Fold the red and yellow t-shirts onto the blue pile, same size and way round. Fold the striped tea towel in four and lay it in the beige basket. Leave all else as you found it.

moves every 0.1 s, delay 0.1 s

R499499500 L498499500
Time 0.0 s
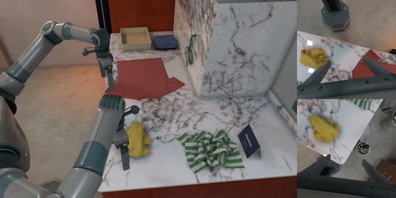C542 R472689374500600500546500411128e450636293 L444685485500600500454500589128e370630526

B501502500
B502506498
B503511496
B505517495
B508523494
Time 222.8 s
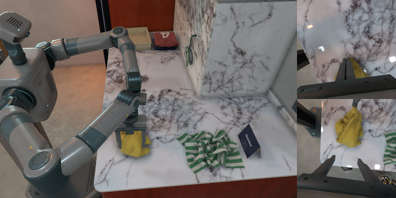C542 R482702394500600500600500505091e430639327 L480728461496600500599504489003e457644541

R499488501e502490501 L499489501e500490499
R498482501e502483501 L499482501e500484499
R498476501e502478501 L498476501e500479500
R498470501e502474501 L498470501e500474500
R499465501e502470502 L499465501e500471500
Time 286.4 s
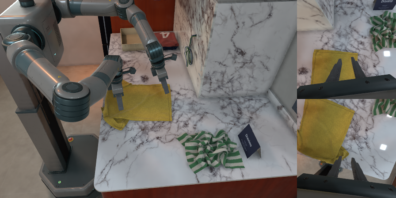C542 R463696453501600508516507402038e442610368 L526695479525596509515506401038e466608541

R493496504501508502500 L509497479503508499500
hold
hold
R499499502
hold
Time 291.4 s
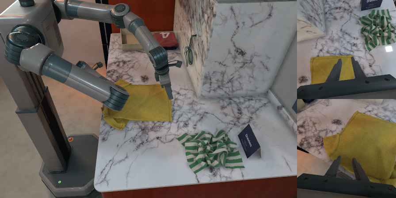C542 R438724517542585532544512411047e464659431 L529695472527596510506509401038e464610533

R498500503492480501500
R497500503491479502500
R496500504491479502500e515465507
R496500504491479502500e515463509
R497501503491479501500
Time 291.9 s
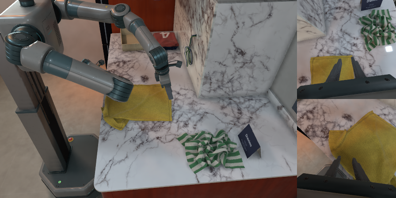C542 R437724518530589533569503427047e470645434 L529695472527596511506509401038e464610533

R497501503491479502500
R496501503490479502500
R496501503490479502500
R496502504491479501500
R496502503491479501500e508468519
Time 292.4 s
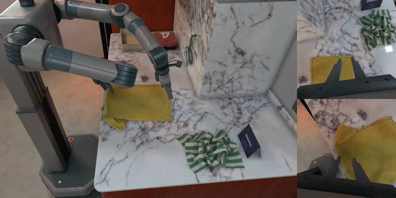C542 R436725519519594528588496452047e474632440 L529695472527596510506509401038e464610533

R496502503491479502500e506468522
R496502503491479502500e505468524
R496505503491480502500
R495508503491479501500
R495512503491479501500
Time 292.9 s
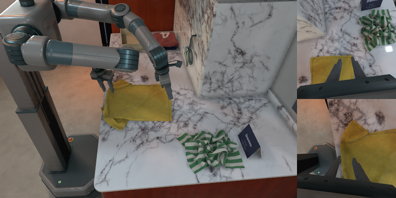C542 R435727520509598520598494482047e476621451 L529695472527596510506509401038e464610533

R495516503491480501500
R496519502493485501500
R497521501496491501500
R498519500
R499516500499499500500e499516497
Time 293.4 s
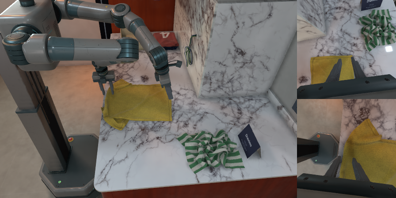C542 R434735521504599511600495506047e475621460 L529694472527596510506509401038e464610533

R499510500e499514496
L498499501
hold
R499499501
hold
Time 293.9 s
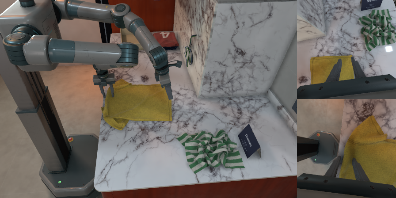C542 R434738521504599511600495507047e475624459 L529695472527596510506509401038e464610534

hold
R499499501500500500494
hold
R499499501500500500494
hold
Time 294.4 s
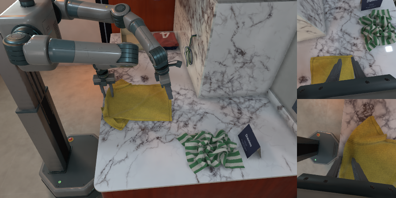C542 R434738521504599511600495507035e475624459 L529695472527596510506509401038e464610534

R499499500500500500494
hold
R499500500500500500494
hold
R499500500500500500494
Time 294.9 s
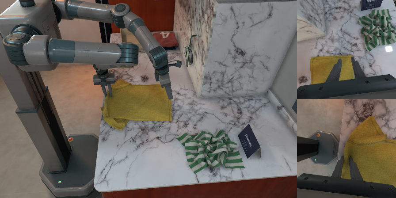C542 R434738521504599511600495507023e475624459 L529695472527596510506509401038e464610534

hold
R499499501500500500494
hold
R499499501500500500496
hold
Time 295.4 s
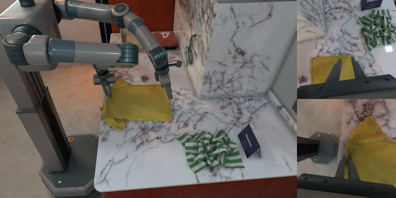C542 R434738521504599511600495507007e475624459 L529695472527596510506509401038e464610534

R499500500500500500497
hold
R498500500
hold
hold
R499500501500500500504
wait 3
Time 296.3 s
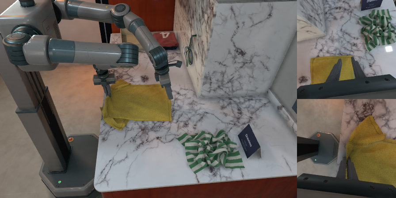C542 R434738521504599511600495507006e475624459 L529695472527596510506509401038e464610534

hold
R499494500500500499490
R499487500
R498478501
R497473501
R493471500
R490471500e501477502
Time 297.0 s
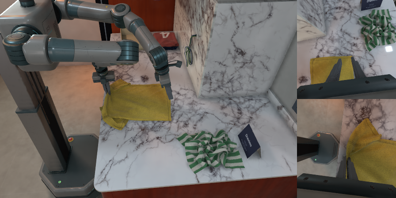C542 R433731521505599511600494507005e476618458 L529695472527596510506509401038e464610534

R487476499e500482504
R487482500
R490490500
hold
hold
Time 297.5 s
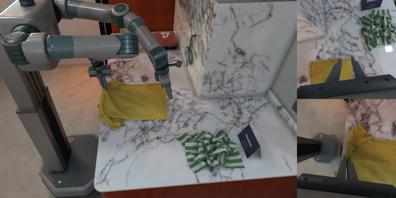C542 R429723520505599511600494507005e476613460 L529695472527596510506509401038e464610534

hold
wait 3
R497499501 L498499504498496500503
R496500500 L498500508497491500500
R494500500 L498501514496485500500
R493501500 L497503518495481499500e505500515
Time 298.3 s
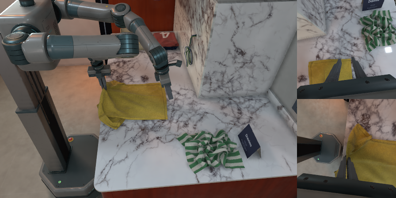C542 R429723520505599511600494507005e476614460 L529695473526596510513507401041e465610536

R492501500 L496505520494478499500e506500519
R492501499 L496507522493477499500e506501521
R492502499 L495509522493477500500e505504523
R492502499 L495510523493477500500e505505523
R492503499 L495511523493477500500e505505523
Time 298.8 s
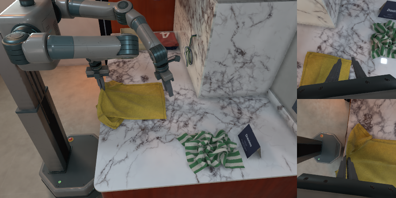C542 R426723520505599511600494507005e475616462 L528698482524597509544498410041e467609546

R492503499 L495512523493477500500
R492503499 L495513524493477500500
R492504499 L495514524493477499500
R493504499 L495514525494477499500
R493505498 L495515525494477500500
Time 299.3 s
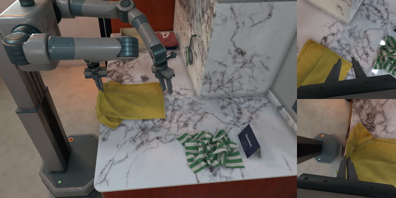C542 R423725519505599511600494507005e475619463 L527704492522597507571488431041e468611557

R493505498 L494516525493477500500
R493506498 L494518525493477500500e501509523
R493507499 L494520526493477499500
R493509499 L494522527494477499500
R494511499 L493525528493477500500
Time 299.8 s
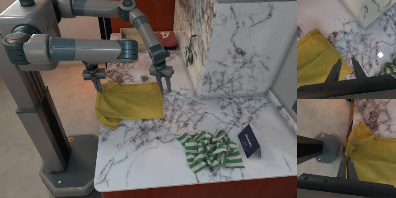C542 R420728518505599511600495507005e474623463 L525712503521598505590482461041e469615568

R494512498 L493527528493477500500
R494514498 L492530528493477500500
R494514498 L493530528494478499500
R495512499 L493527524495481499500
R495509498 L495520519496485500500
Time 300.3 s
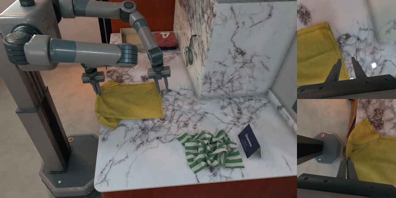C542 R418734518505599511600495507005e473630463 L522724515521598502598480495041e467623580

R497505499 L496512511497491500500
R498502499500500500500
hold
hold
hold
hold
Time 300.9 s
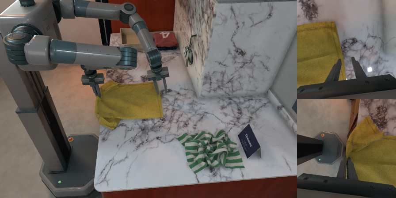C542 R418736518505599511600495507005e473631463 L521729519521598501598479506041e466625583

L499499499
R499499499 L499499498
hold
hold
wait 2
L491504497500500507500
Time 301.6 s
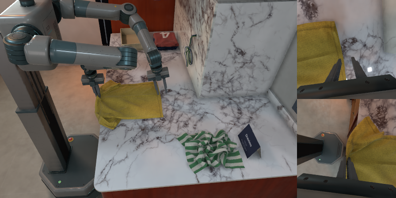C542 R418736517505599511600495507005e473631463 L521729518521598501598479506041e466625582

L484510495499500514500e500512486
Re501495501 L481516494499500519500
L484518495499500519500
L489520496499500514500
L494521497499500508500
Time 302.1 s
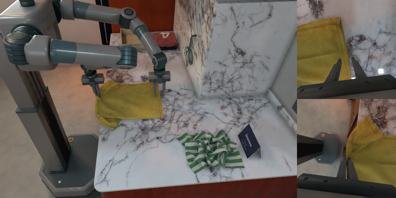C542 R418736517505599511600495507005e473630464 L516735516498600500600502506041e466632575

L497515499
hold
L499501500500500500500
hold
hold
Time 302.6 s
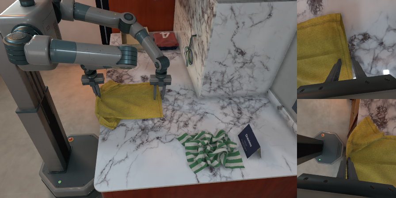C542 R418736517505599511600495507005e473630464 L515739516494600499600506506041e465636573

hold
L499499500500500500494
hold
L499499500500500500494
hold
L499499500500500499494
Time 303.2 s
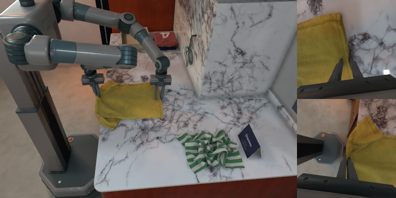C542 R418736517505599511600495507005e473630464 L515739516494600499600506506029e465636573

hold
L499500500500500499494
hold
L499500500500500500494
hold
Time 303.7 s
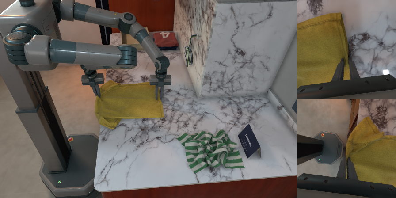C542 R418736517505599511600495507005e473630464 L515739516495600499600505506011e465636573

L499500500500500500496
hold
L498500500500500500497
hold
hold
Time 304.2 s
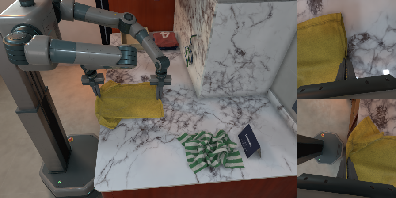C542 R418736517505599511600495507005e473630464 L515739516495600499600505506003e465636573

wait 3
R499500500500500500531
hold
R499499499
hold
R500498499
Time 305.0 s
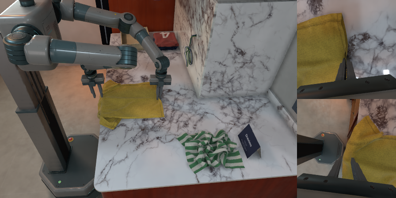C542 R418736517504599511600495507036e473630464 L515739516495600499600505506003e465636573

R500497500
R500490499
R500480497
R500472495
R500469494
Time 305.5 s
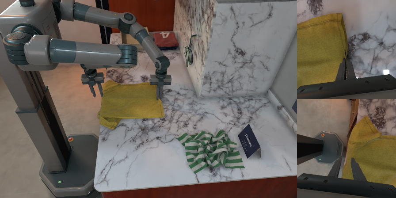C542 R418732517505599511600495507036e474626463 L515739516495600499600505506003e465636573

R500475495
R500485498
R499493499
R499498500
hold
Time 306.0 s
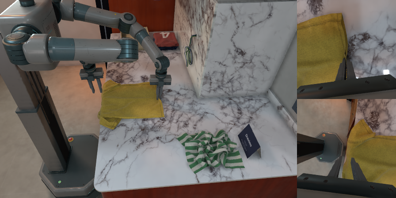C542 R418724515505599511600495507036e475620462 L515739516495600499600505506003e465636573

hold
hold
hold
hold
hold
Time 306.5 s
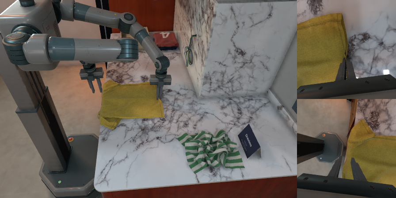C542 R418724515505599511600495507036e475620462 L515739516495600499600505506003e465636573

hold
hold
hold
hold
hold
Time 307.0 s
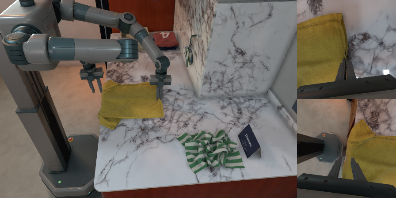C542 R418724515505599511600495507036e475620462 L515739516495600499600505506003e465636573

hold
R503498497500504501503 L501499500501500499500
R508496493500508501500 L503499500501500497500
R516494488500514502500 L506499500501500495500
R521493484500518502500 L508498500500500494500
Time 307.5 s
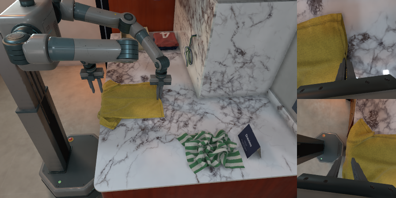C542 R420723514504599511600496501039e476620457 L516739516496600500600504506003e466636573

R524493482500522502500e503490460 L510498501500500493500
R524493480500523502500 L510498501500500493500
R523493480500523503500 L511497501500500493500
R523493479500522503500 L511497501500500493500
R522494478500522503500 L511497501500500493500
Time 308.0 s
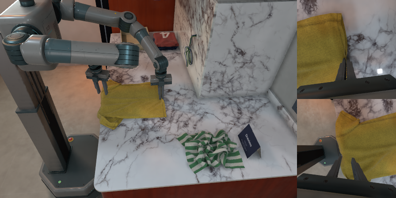C542 R431720506503600509595500469039e476616440 L521739516506600500600494506003e466634574

R522495477500522502500 L511498501501500493500
R521495475500522502500 L511498501501500493500e501497496
R521495475500522502500 L511498500500500495490
R520496474500521502500 L511498501500500496500
R520497474500521503500e489495459 L511498501500500496500
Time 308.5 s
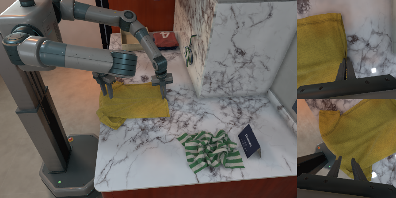C542 R440718496503600509580503440039e474615421 L526738517515599501599485506003e466633574

R520497473500521503500e488493459 L511499501500500496500
R520497472500521502500e487493460 L511499501500500496500
R519497471500521502500e485495459 L511499501500500497500
R518497470500521502500e484494460 L512498501500500497500
R519496469500521502500 L512498501500500496500
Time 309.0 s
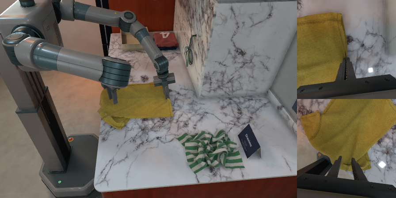C542 R450717484501600508557506418039e468612404 L531738517519598501598481506003e466633572

R518498468500521502500 L511499500500500496500
R518498468500521503500 L511498501500500496500
R517498467500521503500 L511498501500500497500
R517498466500521502500 L512498501500500496500
R516498466500521502500 L512498501
